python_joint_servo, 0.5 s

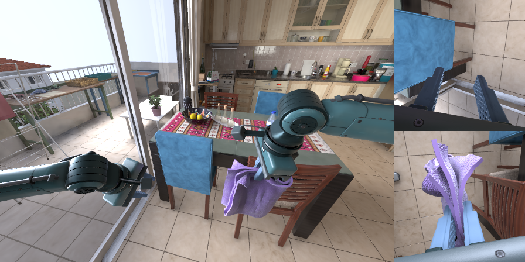R joints 107 45 -92 122 91 -85 -14, 417 -134 1122, 27 6 -96, 96 2 27, 11. L joints 82 69 -90 137 54 -64 -36, 420 193 1033, 54 -21 -82, -76 31 -58, 42. Torso joints 465. Base. Head 5 30. Camera 121 7 1418, 86 7 -50, 9 -100 0
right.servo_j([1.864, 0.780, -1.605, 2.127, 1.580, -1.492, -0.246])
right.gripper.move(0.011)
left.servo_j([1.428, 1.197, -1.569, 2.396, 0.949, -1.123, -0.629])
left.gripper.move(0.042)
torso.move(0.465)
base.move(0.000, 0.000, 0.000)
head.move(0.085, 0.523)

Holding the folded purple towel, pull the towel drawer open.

right.servo_j([1.865, 0.777, -1.605, 2.128, 1.580, -1.494, -0.238])
right.gripper.move(0.006)
left.servo_j([1.427, 1.200, -1.569, 2.397, 0.949, -1.119, -0.630])
base.move(0.010, 0.006, -0.047)
head.move(0.083, 0.522)
